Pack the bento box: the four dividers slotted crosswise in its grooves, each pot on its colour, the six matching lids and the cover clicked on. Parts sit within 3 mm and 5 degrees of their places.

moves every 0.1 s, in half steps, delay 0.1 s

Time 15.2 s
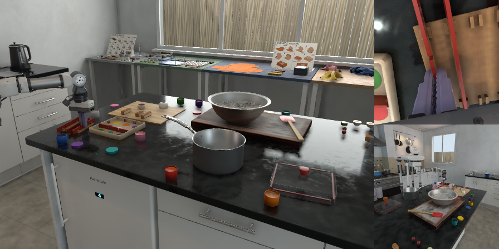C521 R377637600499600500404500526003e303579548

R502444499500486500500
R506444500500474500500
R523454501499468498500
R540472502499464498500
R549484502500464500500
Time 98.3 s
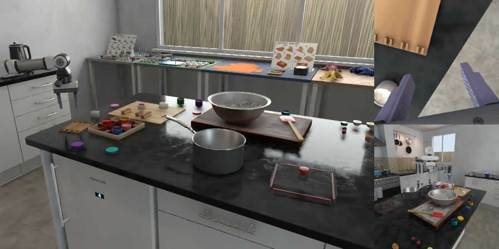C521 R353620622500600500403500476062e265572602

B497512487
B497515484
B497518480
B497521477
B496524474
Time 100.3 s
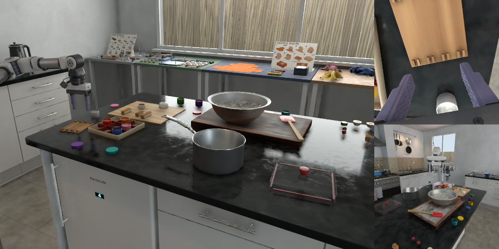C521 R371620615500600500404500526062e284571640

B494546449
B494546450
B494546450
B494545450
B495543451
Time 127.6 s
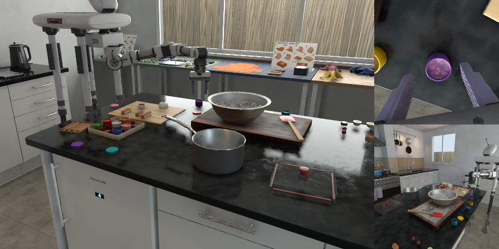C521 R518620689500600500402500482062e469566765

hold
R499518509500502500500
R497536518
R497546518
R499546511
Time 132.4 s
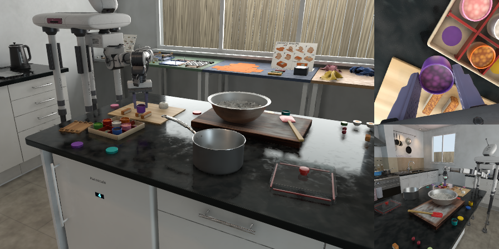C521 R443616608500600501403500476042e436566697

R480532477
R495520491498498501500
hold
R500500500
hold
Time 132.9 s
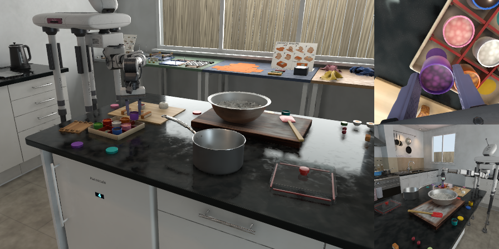C521 R438621601500600500403500475042e429570691

R500504500
R500516500
R501532502
R501540502
R500540500
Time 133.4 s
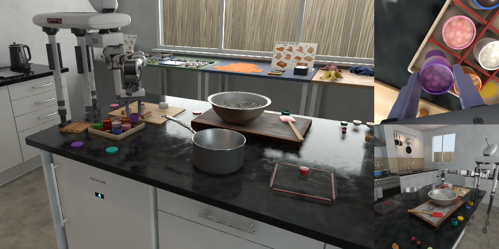C521 R437625601500600500403500475042e430572691

R499530498
R500520500500500500520
hold
R500502500
hold
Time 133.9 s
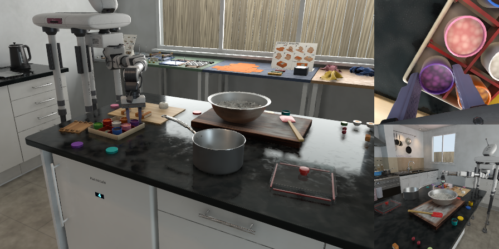C521 R438632601500600500403500475043e431575691

hold
hold
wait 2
R500476500
R502452501
R514448512498498499500
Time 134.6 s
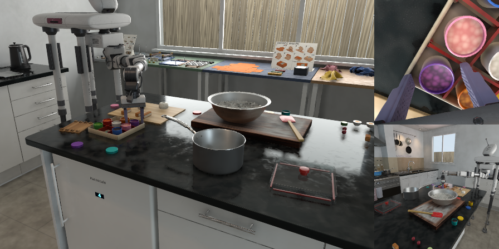C521 R438630601500600501403500475062e431574691

R533460525
R557470543498496501500
R574476557498496501500
R583478567498494499500
R583480567496494499500
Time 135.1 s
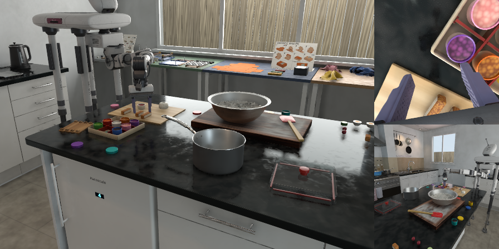C521 R449620610501600499404500472062e441568701

R583484567496494499500
R585486566498494499500
R585486566498494499500
R585488566496494499500
R586492568496494499500
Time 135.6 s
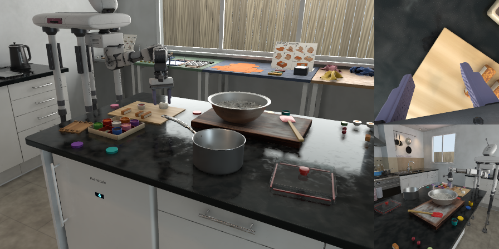C521 R472615628502600495406500467062e456564720

R586494568498492499500
R585496566498492499500
R585498566495494497500
R588500567495494497500
R586500568498492499500
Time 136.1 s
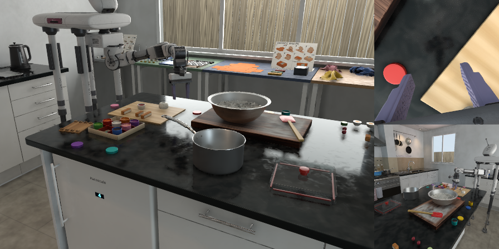C521 R495614646504600491408500461062e463563736

R586502568498492499500
R585506566496494499500
R586508568495494497500
R586510568497494497500
R586510568498494499500
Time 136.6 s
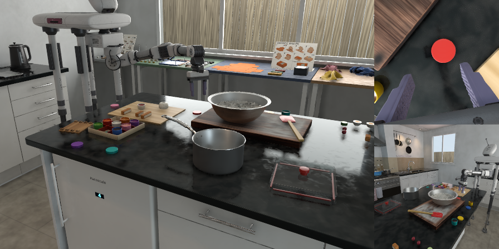C521 R518615664506599488411500455062e467566748

R585514566498494499500
R583516567497494497500
R580516563
R566514551499496498500
R547512536
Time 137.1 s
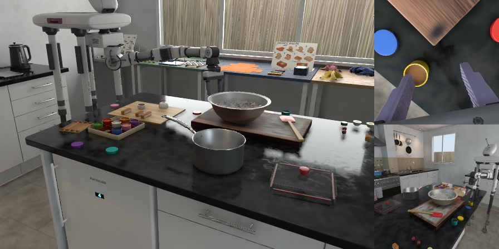C521 R541618682508599485413500451062e468570750

R524506518499498498500
R508502506
hold
R500500500500500500500
hold
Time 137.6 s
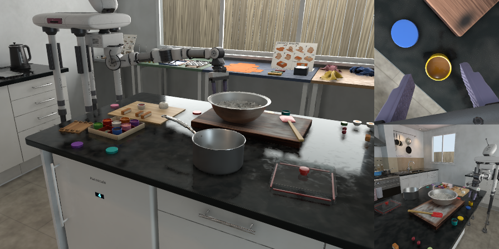C521 R548620687509598485414500450062e468572747

R499502498
R499518498
R500536500
R501546502
R500546500
R500542500
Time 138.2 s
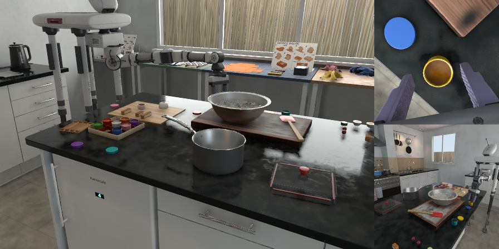C521 R548627687509598485414500450062e469575748

R500530500
R500516500
hold
hold
R500500500500500500476
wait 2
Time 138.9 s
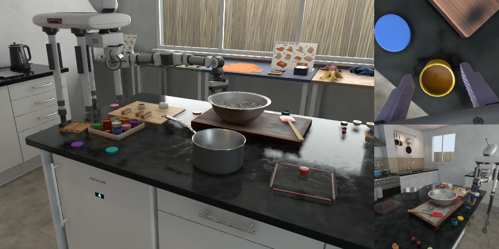C521 R548633687509598485414500450062e469578749

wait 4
R500500500500500500497
R500500500500500500506
hold
hold
R500482500500500500505
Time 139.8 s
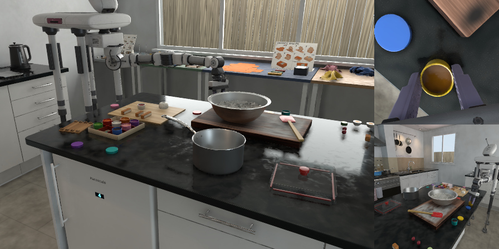C521 R547633687509598485414500450041e469578749

R498464501500502500500
R496444499500504500500
R494434500500504500500
R496436499500504500500
R496450501500504500500
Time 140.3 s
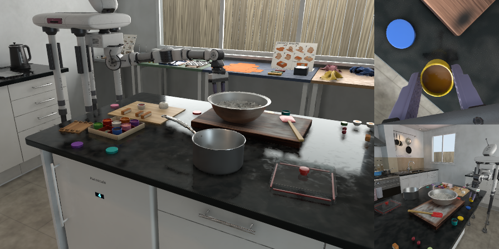C521 R547621687509598485412500452041e469573749

R498474501
R500490500
R499500498
hold
hold
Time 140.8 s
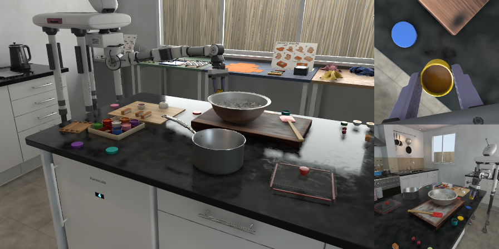C521 R546615687508598485412500453041e468570748

B500502498
B499504495
B499507492
B499509489
B498512485
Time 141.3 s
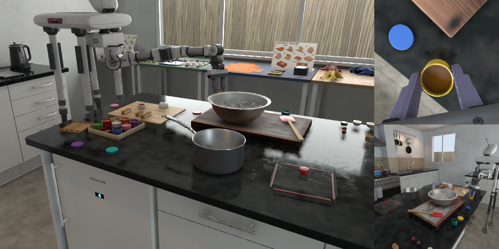C521 R545616685508598485411500455041e468570747

B497514481
B497517478
B497519475
B497522471
B497524468
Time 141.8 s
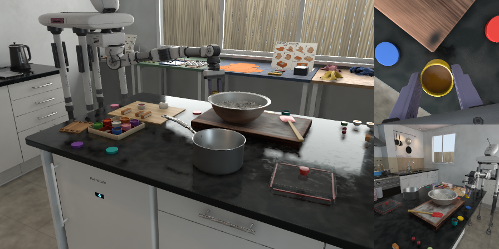C521 R539616677507598484408500462041e467570745

B496526466
B496529463
B496531460
B496533458
B495534456
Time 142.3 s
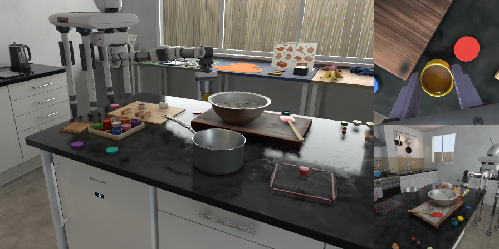C521 R526616663504598483403500475041e465570741

B495536453
B495538451
B495540449
B495541447
B495542445
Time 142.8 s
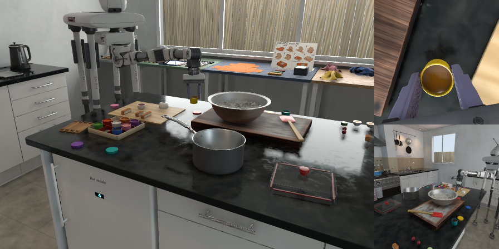C521 R507616648501598483400500493041e461570736

B495543444
B495544443
B495545442
B494545441
B494546441
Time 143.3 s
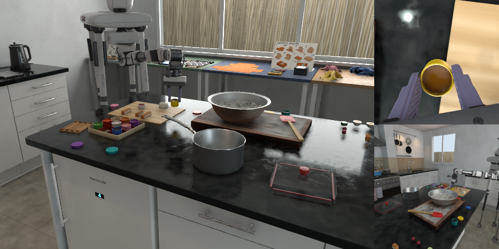C521 R481616634498598483401500515041e455570730

B494546440
B495546440
B495546440
B495547440
B494546440
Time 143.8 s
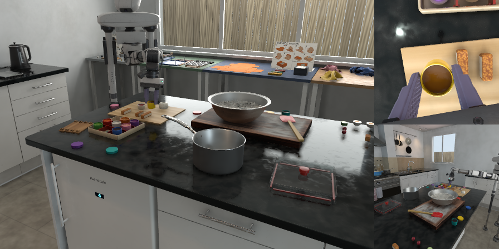C521 R452616627494598484407500537041e448570726

B494546441
B494545442
B495544443
B495543444
B495542445
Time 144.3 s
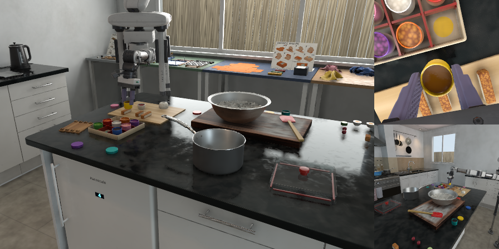C521 R423616626490598485417500556041e440570724

B495541447
B495540449
B495538450
B495536452
B495535455
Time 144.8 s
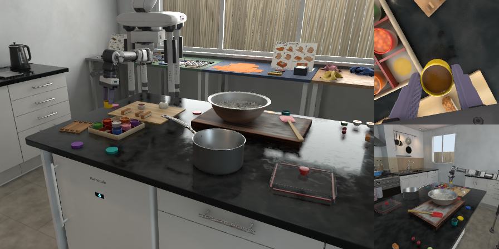C521 R397616631488598488430500571041e433570723

B496533457
B496531460
R500500500 B496529462
B496527465
B496525468
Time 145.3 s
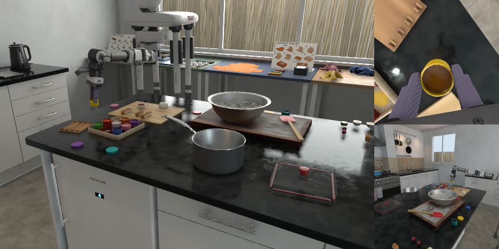C521 R377616638486598490442500581041e427570724

B497522472
B497520474
B497517477
B498515481
B498512484
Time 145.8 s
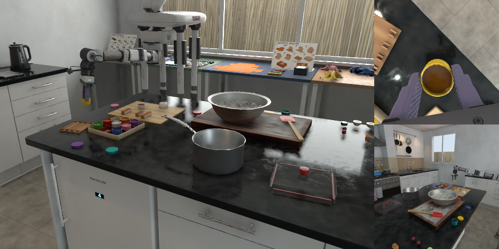C521 R366616645485598491450500587041e424570725

B498510487
B499507491
B500504495
hold
B500503499
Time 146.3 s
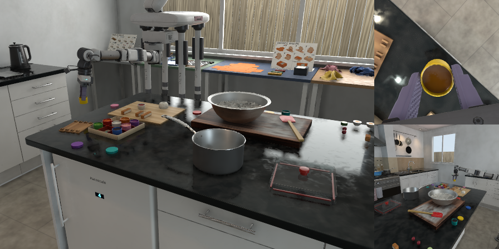C521 R361616647485598492453500588041e422570725

B501508500
B502515500
B503521500
B503526499
B504530499
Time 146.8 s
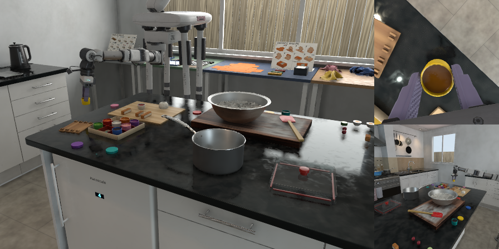C521 R367616643485598492453500588041e427570722

B505533499
B505537499
B505539499
B506541500
B506542500
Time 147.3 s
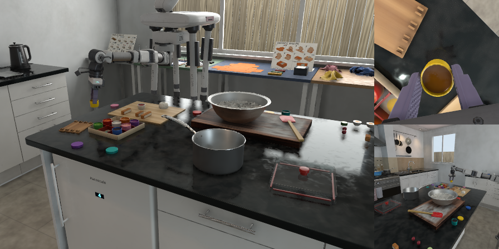C521 R382616632485598492454500589041e441570711

B506542499
B506540499
B505539499
B505536499
B505533499
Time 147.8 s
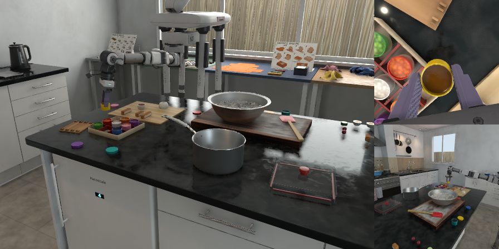C521 R399616619485598492454500589041e459570698

B504528500
B503524500
B503519500
B502513499
B501507499
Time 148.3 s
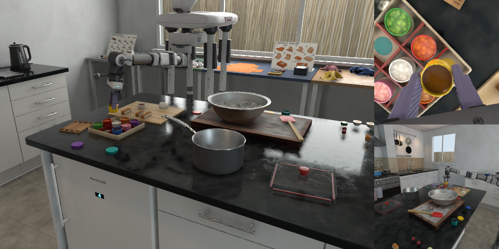C521 R410615611484598492454500589041e471570689

hold
hold
hold
hold
R501510510500512500500
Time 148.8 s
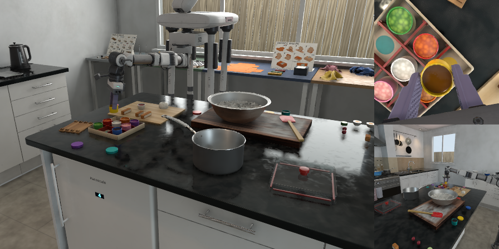C521 R410616611485598492454500589041e472570688

R502520520500526500500
R503524524500530500500
R503522524500528500500
R503514516500518500500
hold
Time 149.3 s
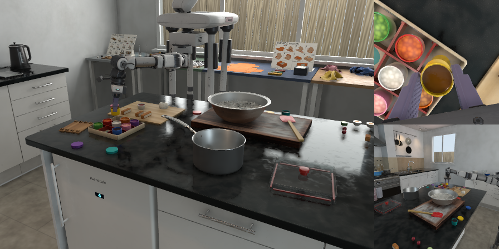C521 R411621616484599495474501597041e480572687

hold
hold
R498518501
R498534501
R500544500
R500540500
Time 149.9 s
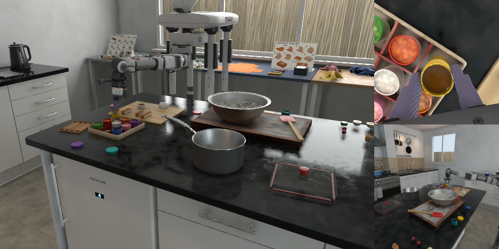C521 R411625616483599496475500597041e481574686

R500532500
R500520500500500500522
R500508500
R500502500
hold
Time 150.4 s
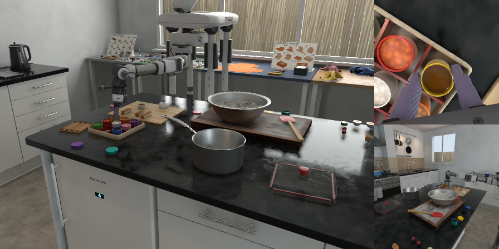C521 R411632616483599496475500597042e482577686

hold
hold
hold
hold
R500474500501500502500
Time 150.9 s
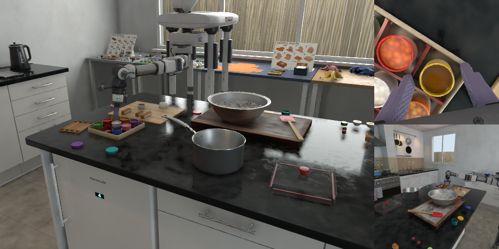C521 R411632616484599495475500597063e482577686

R504450501501498502500
R528446502499494502500
R554456506499492504500
R583464510500490506500
R598468514498488507500
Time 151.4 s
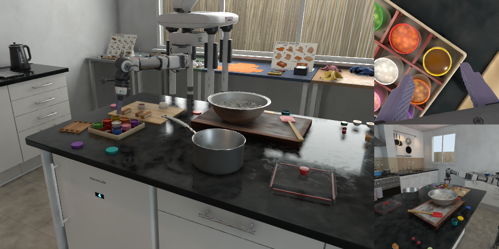C521 R417622617482598494472500596063e489572686

R607470513498486507500
R607470513498486507500
R608472513498486507500
R609472515498486507500
R607470515498486507500
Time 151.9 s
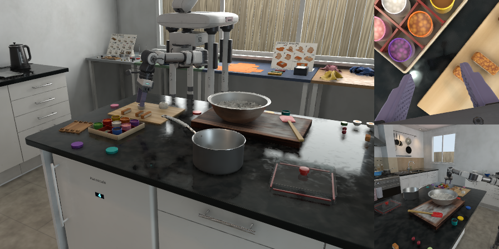C521 R445614620476597489460500592063e521568692

R607470513496484507500
R606472512496484507500
R608472513496484507500
R608472513496484507500
R608470513496482507500
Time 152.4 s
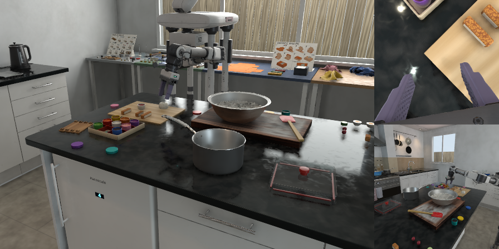C521 R474606624471594482447500585063e545566706

R608472513496482507500
R607472513495484506500
R608476513494484506500
R608478513494482506500
R610486512494482506500
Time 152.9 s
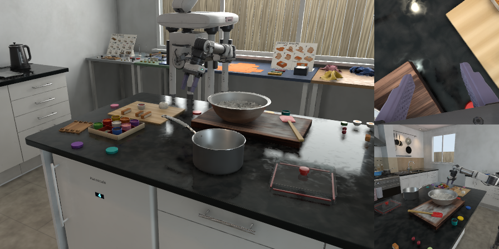C521 R503598628469591472434500575063e562566723

R612490512494482506500
R612496512494482506500
R612498512494482506500
R613500514494482506500
R613500514494482506500
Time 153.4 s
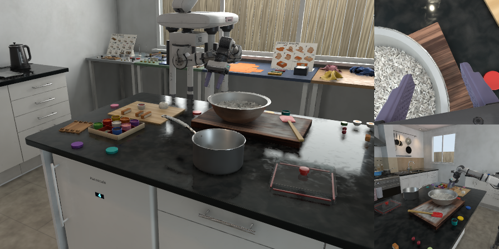C521 R534596631469587461422500563063e572570739

R613498514493482504500
R612498512493482504500
R612498512491482505500
R613500514491482505500
R615500513492484502500
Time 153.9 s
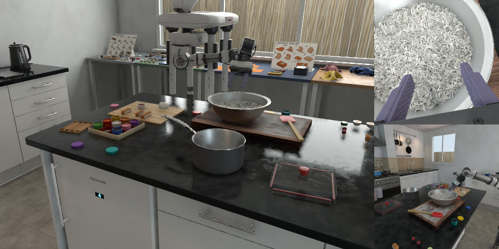C521 R564595634472582450413500549063e577575750

R615500513492484502500
R613502514492484502500
R613504514492484502500
R611512514492484502500
R608522513492484502500
